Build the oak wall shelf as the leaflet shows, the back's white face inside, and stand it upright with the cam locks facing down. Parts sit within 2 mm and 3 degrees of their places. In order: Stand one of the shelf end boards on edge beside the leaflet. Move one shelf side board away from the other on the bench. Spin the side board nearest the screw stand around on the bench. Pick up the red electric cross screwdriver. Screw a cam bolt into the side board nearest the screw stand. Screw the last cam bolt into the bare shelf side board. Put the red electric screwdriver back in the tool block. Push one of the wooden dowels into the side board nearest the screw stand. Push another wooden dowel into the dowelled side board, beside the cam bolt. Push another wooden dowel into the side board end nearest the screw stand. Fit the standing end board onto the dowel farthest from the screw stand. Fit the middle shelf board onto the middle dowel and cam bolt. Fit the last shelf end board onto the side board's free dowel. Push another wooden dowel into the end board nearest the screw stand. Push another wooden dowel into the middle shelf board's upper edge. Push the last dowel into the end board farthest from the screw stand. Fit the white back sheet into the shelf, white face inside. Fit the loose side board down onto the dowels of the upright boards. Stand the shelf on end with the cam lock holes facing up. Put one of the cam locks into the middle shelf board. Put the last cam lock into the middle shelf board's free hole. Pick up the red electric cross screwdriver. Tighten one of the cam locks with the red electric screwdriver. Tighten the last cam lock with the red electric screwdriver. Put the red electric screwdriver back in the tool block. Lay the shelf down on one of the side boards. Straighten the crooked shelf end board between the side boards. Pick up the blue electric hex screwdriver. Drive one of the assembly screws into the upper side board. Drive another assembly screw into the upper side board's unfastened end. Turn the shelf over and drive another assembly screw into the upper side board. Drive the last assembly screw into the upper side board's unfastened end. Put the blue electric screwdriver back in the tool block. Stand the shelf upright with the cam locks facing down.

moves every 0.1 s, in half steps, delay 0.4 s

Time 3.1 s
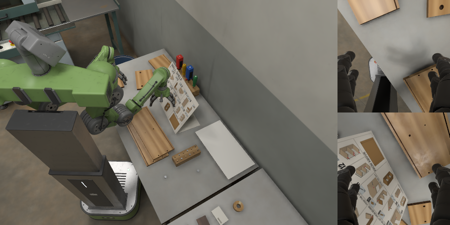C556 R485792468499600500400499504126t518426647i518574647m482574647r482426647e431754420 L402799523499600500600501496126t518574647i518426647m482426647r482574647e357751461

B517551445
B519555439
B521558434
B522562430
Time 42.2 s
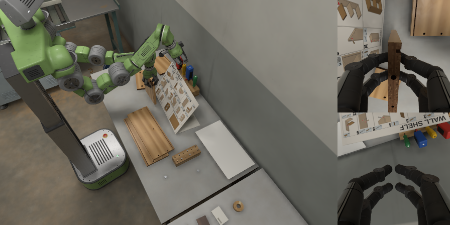C556 R516730499545587520477490597004t518490647i518510647m482510647r482490646e429719461 L464799515500600500412500453009t518512645i518487644m482487645r482512644e387737518

L496520500
L496510500t500473485i500539474m500538475r500462475
L496504500t500490496i500515494m500515494r500485494
Lt500501500i500500501m500500501r500500501
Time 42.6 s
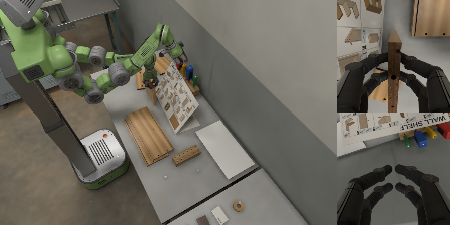C556 R516730499545587520477490597004t518490647i518510647m482510647r482490646e429719461 L465803515500600500412500453009t518512645i518487644m482487645r482512644e387739518

Lt500501500i500499500m500499500r500501500
Lt500501499i500499499m500499499r500501499
Lt500501499i500499499m500499499r500501499
Lt500502500i500498500m500498500r500502500
